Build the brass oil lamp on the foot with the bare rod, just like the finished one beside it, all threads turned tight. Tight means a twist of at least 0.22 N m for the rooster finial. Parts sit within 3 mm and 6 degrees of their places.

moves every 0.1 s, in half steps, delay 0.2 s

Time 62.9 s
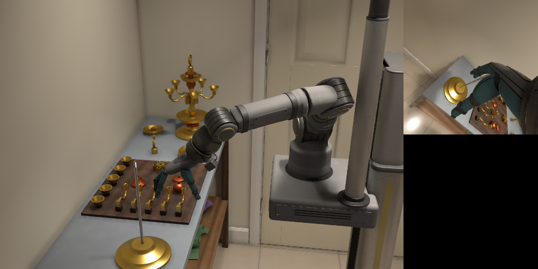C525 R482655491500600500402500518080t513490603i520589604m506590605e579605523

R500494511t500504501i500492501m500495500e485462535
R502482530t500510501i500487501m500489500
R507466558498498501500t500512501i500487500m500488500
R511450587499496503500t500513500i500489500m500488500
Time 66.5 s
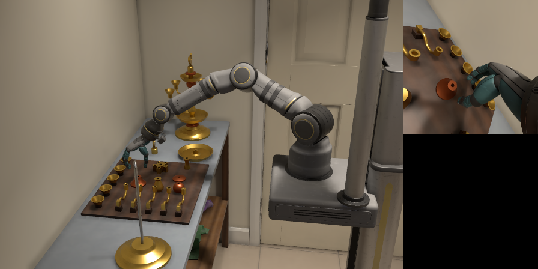C525 R437700614500600500400500491043t513511605i520567605m505567605e533619609

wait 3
R501508488
R504518476
R505530467
R505538467
R504542476
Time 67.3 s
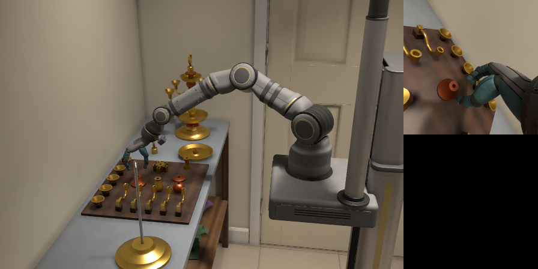C525 R437701613500600500400500491043t513511605i520567605m505567605e532619609

R502540486
R501528493
hold
hold
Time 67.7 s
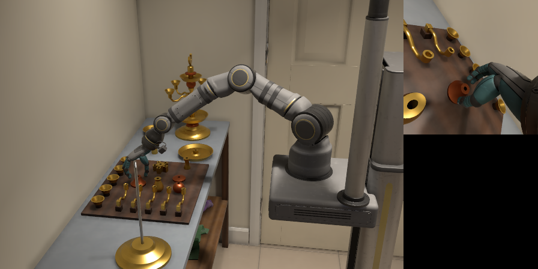C525 R438708608500600500400500491043t513511605i520567605m505567605e530621607

Rt500503500i500497500m500497500
Rt500505500i500495500m500495500
Rt500505500i500495500m500495500
Rt500505500i500495500m500495500
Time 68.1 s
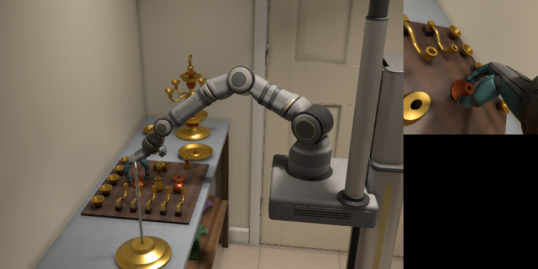C525 R438709608500600500400500491041t513512605i520566605m505566605e530621607

Rt500505500i500495500m500495500
Rt500505500i500495500m500495500
Rt500505500i500495500m500495500
Rt500503500i500495500m500495500
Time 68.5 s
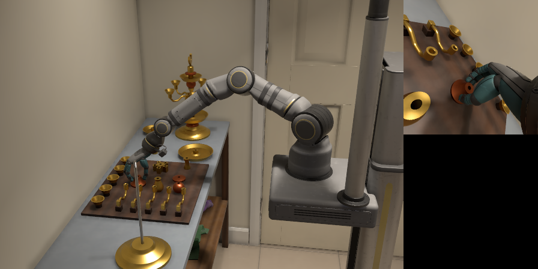C525 R438709608500600500400500491030t513518605i520560605m505560605e530621607

Rt500500499i500497500m500500499
Rt500506498i500498499m500498498
Rt501512497i499497499m500496498
Rt501513498i499496499m500495499
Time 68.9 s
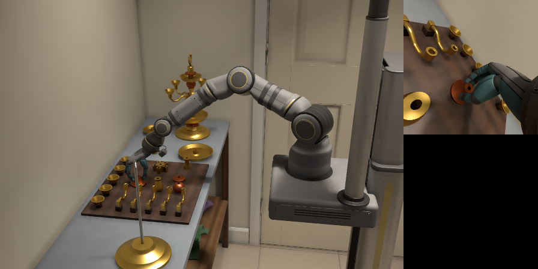C525 R438709608500600500400500491025t513519605i520556606m505557606e530621607

Rt500510498i499497499m500496499
Rt500508498m500495499
Ri500496499
hold
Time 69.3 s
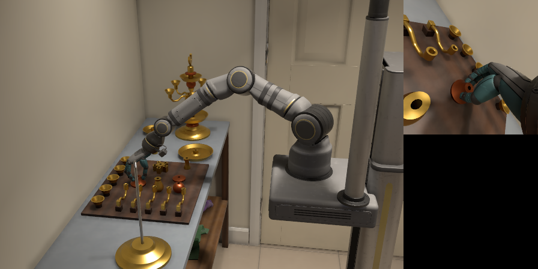C525 R438709608500600500400500491023t513521604i520556605m506557605e530621607

hold
R501500522500502500500
R502500543500506500500
R503500569500508500500
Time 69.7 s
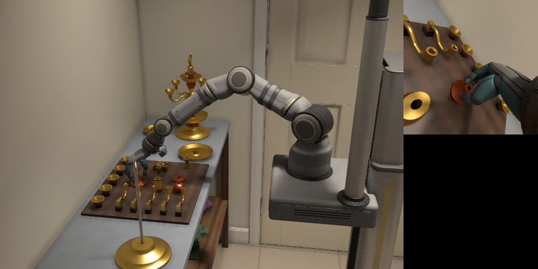C525 R438709608500600500400500491023t513521604i520555605m506557605e530621607

R502500582500512500500
R503500589499512498500
R502500591500514500500
R503500593500514500500
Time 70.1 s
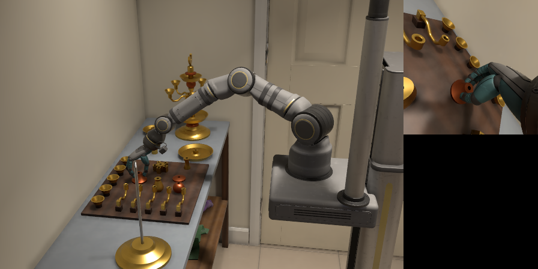C525 R438709618500600500400500496022t513521604i520555605m506557605e532624611

R503498593500514500500
R508498591500514500500
R516498589500514500500
R530500585500514500500
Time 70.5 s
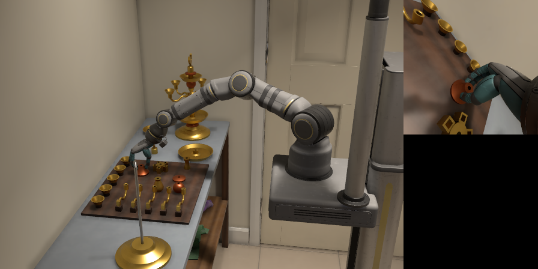C525 R438709632500600500400500503022t513521604i520555605m506557605e533629615

R544500577500514500500
R558500566500514500500
R567500555500512500500
R568500544497512499500
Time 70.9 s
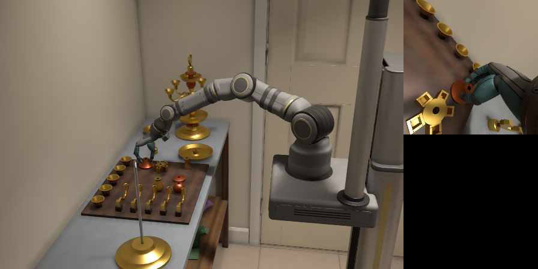C525 R443709645500600500401500510022t513522604i520555605m506557605e536629619

R563500537494510501500t501508499
R547502536483506501500
R530504537473504503500
R516506539468502506500t501509498i499496499m499494498
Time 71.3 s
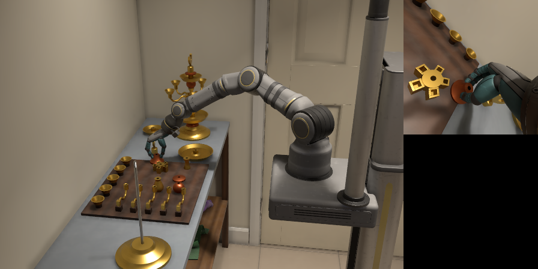C525 R453709652500600498401500517022t513522604i520555605m506557606e543625624

R508508536466500507500t501510498
R505506526476500504500t501511497i499495498m500493497
Rt500508498i499496499m500495498
Rt500503500i500499500m500499500
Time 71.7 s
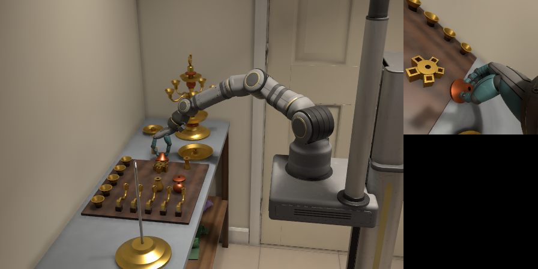C525 R456710656497599484402500518021t514522604i520555605m505556605e546632628

R501502502498500501500t500499500i500501500m500501500
Rt500499500i500502500m500502500
Rt500498500i500502500m500502500
Rt500498500i500503500m500503500
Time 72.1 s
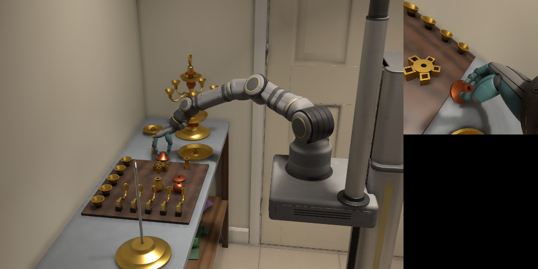C525 R456710658496597478402500518022t514521605i520556605m505557605e546636629

Rt499494500i500506500m500506500
Rt499490500i500511500m500510500
Rt499485500i500515500m500514500
Rt499485500i500515500m500515500
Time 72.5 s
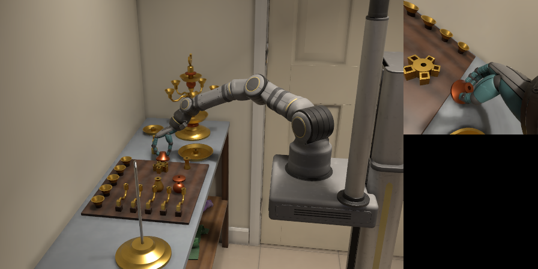C525 R456710658496597478402500518032t514517605i520561605m505562605e547636629

Rm500510500
hold
hold
hold
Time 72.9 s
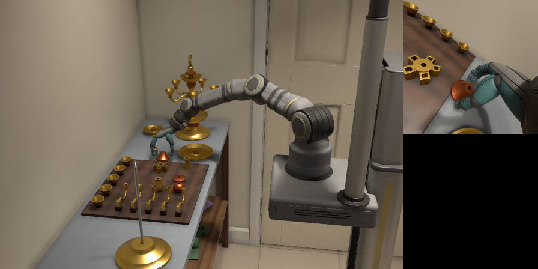C525 R456710658496597478402500518064t512501605i520577605m505578605e547636629

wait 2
R500508500
R499516498
R499522498
R499524498
R499522498
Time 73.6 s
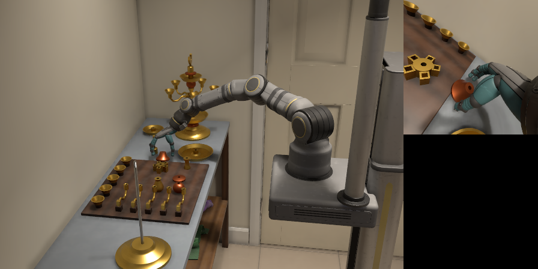C525 R456711658496597478402500518066t512500605i520578605m505578605e546637629

R499518498
R501512497
hold
hold
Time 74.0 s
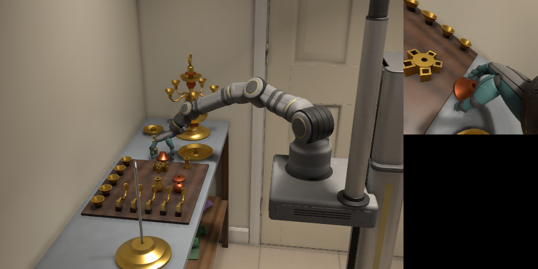C525 R456715658496597478402500518066t512500605i520578605m505578605e546640629

hold
hold
Rt500504500i500494500m500495500
hold
Ri500494500m500495500
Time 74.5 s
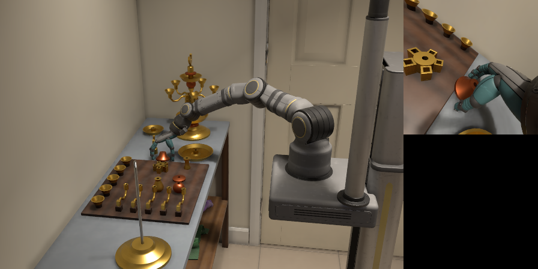C525 R456715658496597478402500518064t512501605i520577605m505579605e546639629

Rt500503500i500494500m500495500
Rt500503500i500494500m500495500
Rt500503500i499500500m500495500
Rt500504500i500501500m500495500
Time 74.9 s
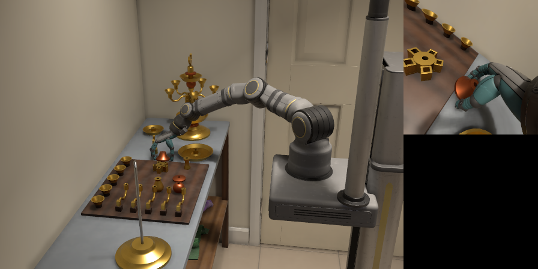C525 R456715658496597478402500518054t512505605i520569605m506573605e546639629

Rt500499500m500495500
Rm500495500
Rt501500500m499500500
Rt501509500i499496500m500497500
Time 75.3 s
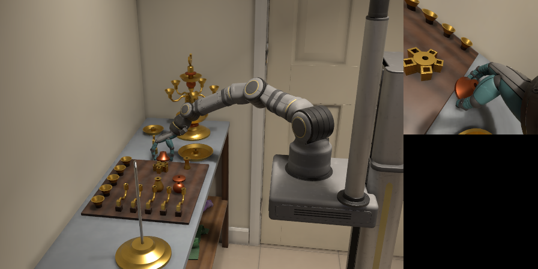C525 R456715658496597478402500518052t512505605i520570605m506569605e546639629

Rt501517499i499492500m500493499
Rt501521497i499490499m500490498
Ri499490499
Rt501520497i499488499m499487498
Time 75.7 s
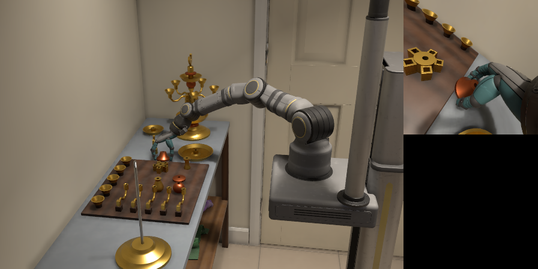C525 R456716658496597478402500518047t513509605i520568605m506569605e546639629

Rt501520497
hold
Rm500488497
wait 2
R499480498
R500458496
R501430488
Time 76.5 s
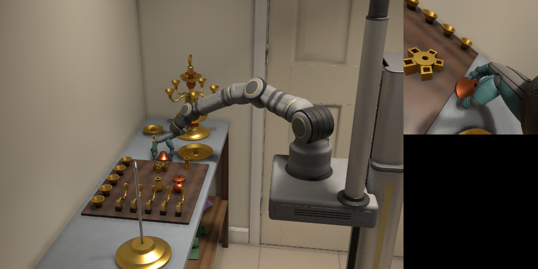C525 R456715658496597478402500518046t513508605i520567606m505567605e546639629

R506414480
R510400460502502499500e532408492
R517392442
R523386424504504498500
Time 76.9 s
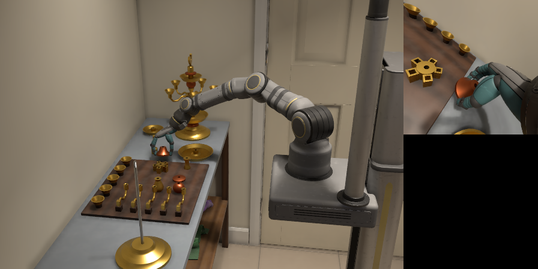C525 R456708656496597478402500518046t513508605i520567606m505567605e548633629

R528384412504504498500
R530384405505504498500
R530386405505504498500
R528386402504504498500
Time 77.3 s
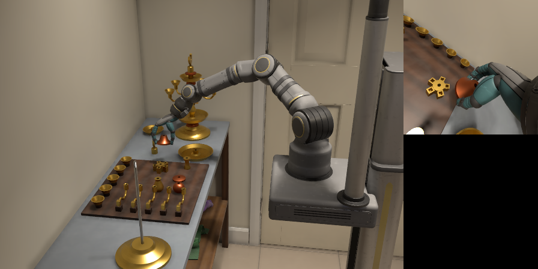C525 R460689644496598480402500520046t513508605i520567606m505567605e556610623

R525388401504504498500
R524390397504504498500
R520392394505504498500
R513396389505504498500
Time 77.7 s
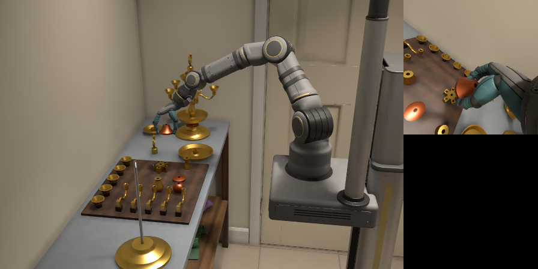C525 R464674631496598482402500522046t513508605i520567606m505567605e560598613

R507400385505506498500
R501404381504506498500
R497410378504506498500
R492414376504508498500
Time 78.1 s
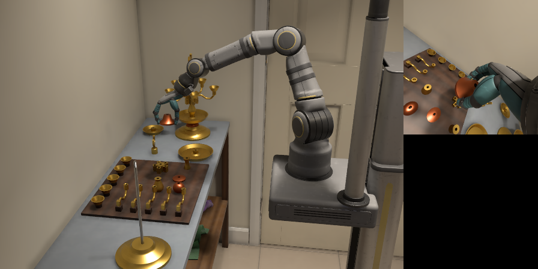C525 R466657615497599486403500524046t513508605i520567606m505567605e565587597

R488418372505508498500
R483422371505508498500
R482426368506508499500
R481434366506508499500
